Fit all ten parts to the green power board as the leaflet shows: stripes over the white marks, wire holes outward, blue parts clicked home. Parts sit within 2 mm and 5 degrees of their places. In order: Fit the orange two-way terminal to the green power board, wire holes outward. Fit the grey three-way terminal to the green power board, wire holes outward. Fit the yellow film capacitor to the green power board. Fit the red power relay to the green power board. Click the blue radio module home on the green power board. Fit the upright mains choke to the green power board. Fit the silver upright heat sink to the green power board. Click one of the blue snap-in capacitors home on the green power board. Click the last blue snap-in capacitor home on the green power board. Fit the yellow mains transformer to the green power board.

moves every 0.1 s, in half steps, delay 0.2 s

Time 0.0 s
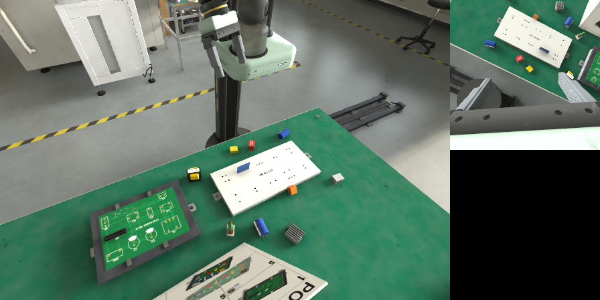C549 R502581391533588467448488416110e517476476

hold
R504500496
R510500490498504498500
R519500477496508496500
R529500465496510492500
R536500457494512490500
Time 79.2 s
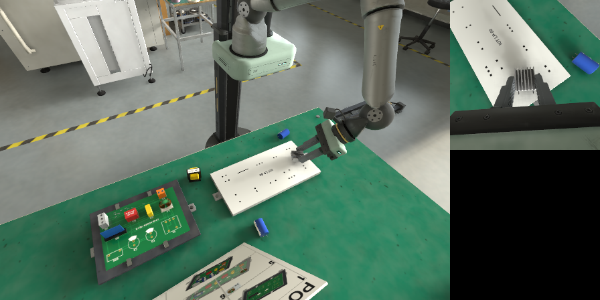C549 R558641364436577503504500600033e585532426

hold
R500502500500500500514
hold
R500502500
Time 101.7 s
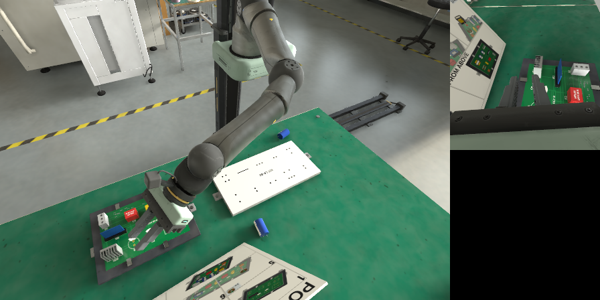C549 R452626290438553442432501574023e542590395

R575502515506462496500e551496518
R575500513504462496503e543508518
R575498513504462496500e539508518
R577500513504462496503e533510517
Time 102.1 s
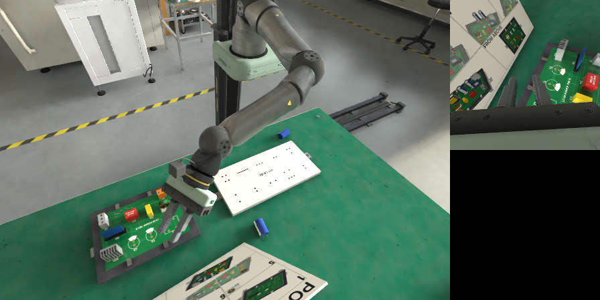C549 R468627294458557429415502552029e556585398

R575500515504462494500e527508515
R573500515504464494500e520506511
R575500515504464494500
R575504515504462496503
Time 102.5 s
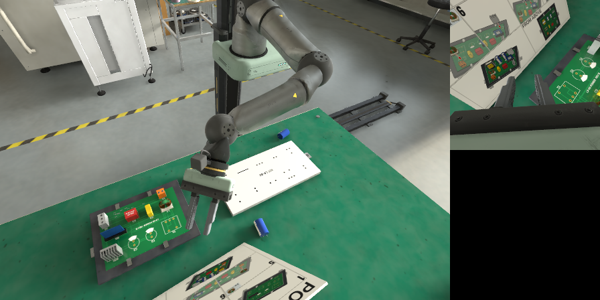C549 R485626297481560422404504526032e563587402

R575506515504462496500
R575512515504464494500
R575524517504464494500
R573534517504464494500e502522506
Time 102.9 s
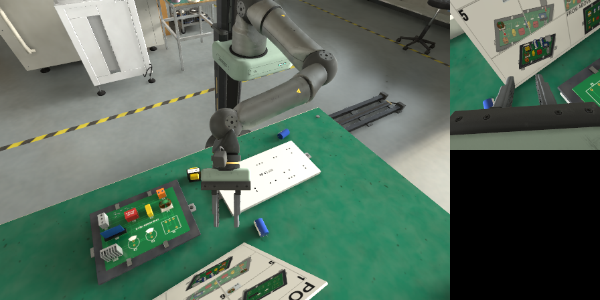C549 R504628300508562422400508496035e568587404

R571538515504464494500
R563534514504468496500
R544524510504478496500
R524514507502486498500
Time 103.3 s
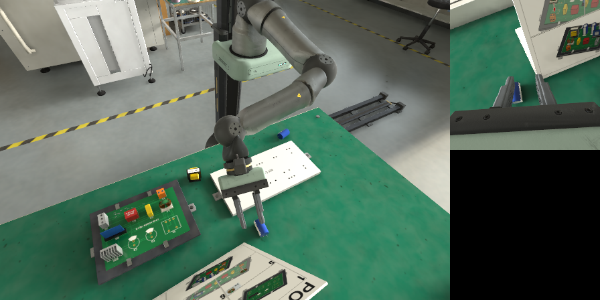C549 R518634303528563427404511473035e569590406

R510506504
hold
hold
R500500500498500504500
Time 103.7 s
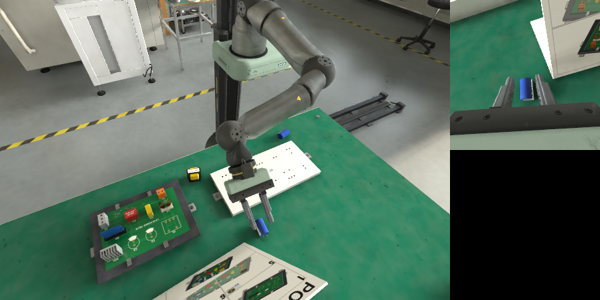C549 R522637305535563431407513465035e569592406

R504500500496500508500
R506500502495502514500
R504500502493502518500e527506519
R502508502495500516500e523498515
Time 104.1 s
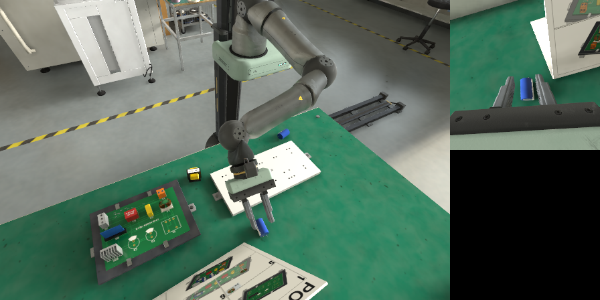C549 R523637305532563430407508465035e570592407

R502520502496500512500e514498509
R500532500e504504504
R500538500e498504500
R498532500e496494496
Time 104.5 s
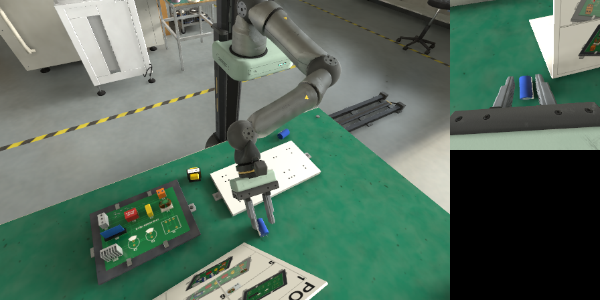C549 R524641305525564427406497465035e574593410

R500520500e498490496
Re498494496
hold
hold
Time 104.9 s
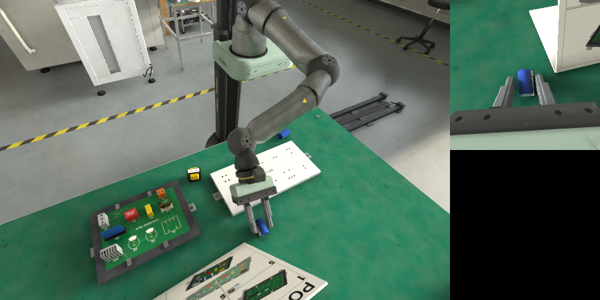C549 R523646305525564427406497465035e574592409

R500502500500500500465
hold
hold
hold
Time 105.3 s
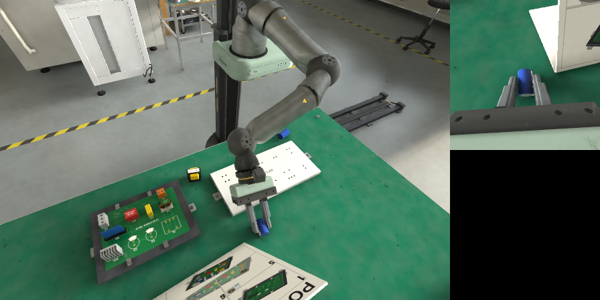C549 R523646305525564427406497465023e573592409

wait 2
R500494500
R500488500
R500478500
R498468500
R498460502504504500500
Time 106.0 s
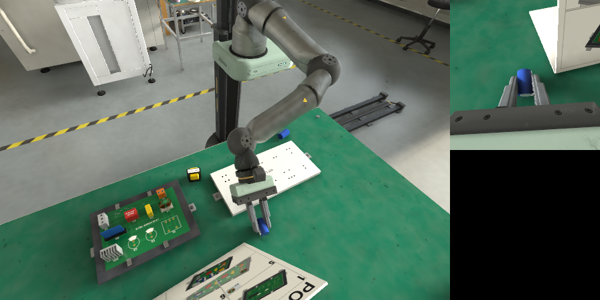C549 R523645305525564427406497465023e574591409

R500458504508506498500
R500466510516512493500
R499476514524516491500
R499488516528518489500
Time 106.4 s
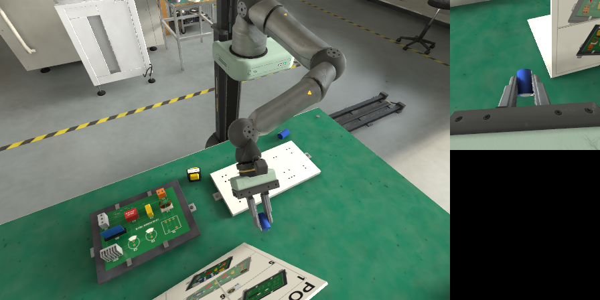C549 R523637306524566429406498467023e575586409

R499498518528520489500
R499500518528522489500
R499500518530520489500
R497502518530520489500
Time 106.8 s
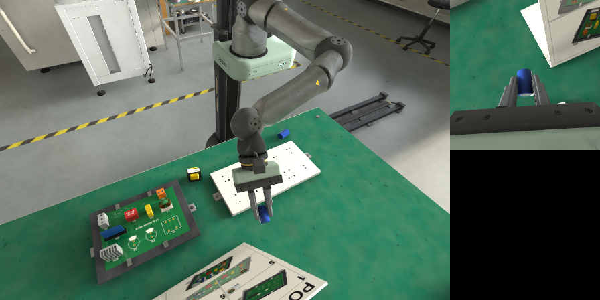C549 R523634309520577439402511482023e575578408

R497500518530520489500
R499500520530520489500
R499500520528520489500e484494489
R499502518528520491500
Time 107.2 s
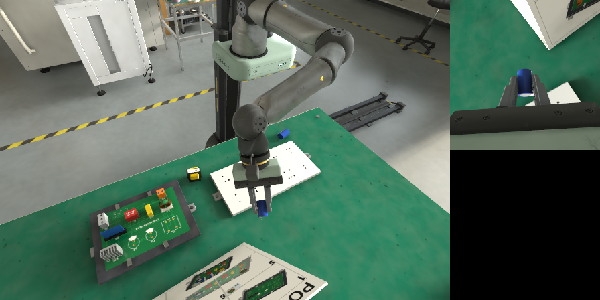C549 R522634313519587454402522501023e573572406

R499502518530520491500
R499500518530522489500
R499500520528522487500
R501500518528520487500
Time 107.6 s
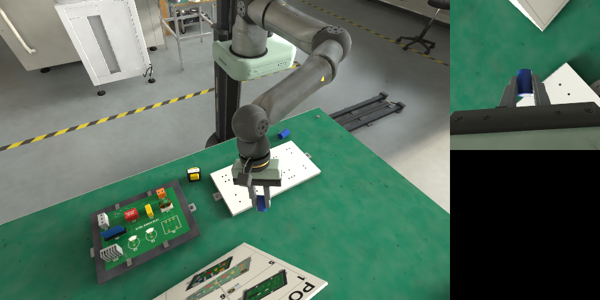C549 R522634317520593471406527521023e569570403

R499498518530520489500
R499500518530520489500
R501500520528520489500
R499500518528520489500
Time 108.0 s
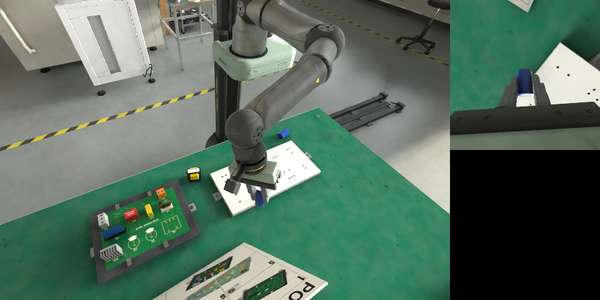C549 R522634322526596488414529543023e562568400

R499498518528520489500
R499500518530520489500
R501500518530520489500
R499500518528520487500e457494488
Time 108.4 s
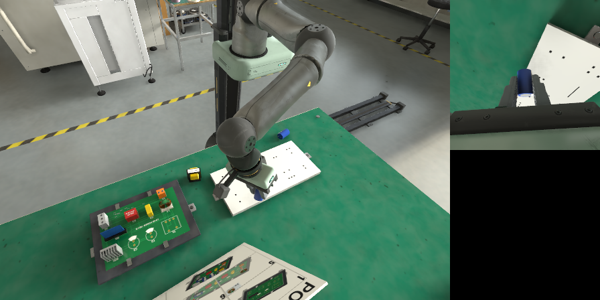C549 R522634326534594506426523563023e552567396

R499498520528520487500e453482488
R499498518528520489500e449476488
R501500518528520489500e447478488
R501508516528520489500e452490494
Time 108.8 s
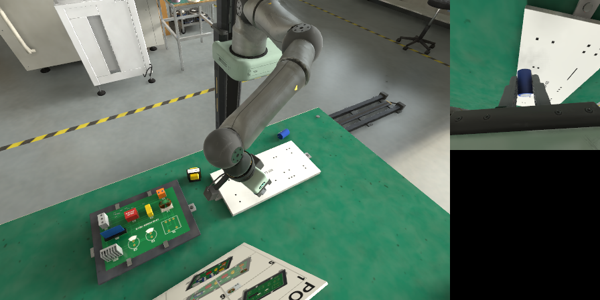C549 R522634331545587519439514578023e542564393

R499514516526518491500e454502492
R498516512518512493500e468506495
R500512506510508496500e480506497
R502506502506504498500e488504498
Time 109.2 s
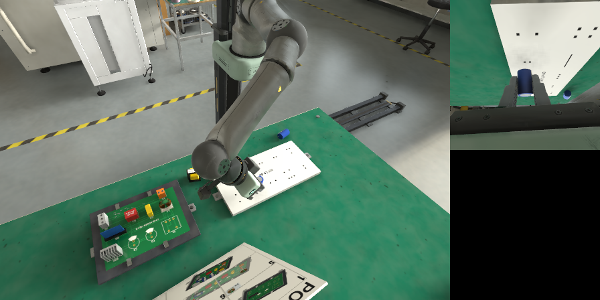C549 R522636334554580528451503587023e534563392

R500502500
hold
hold
hold
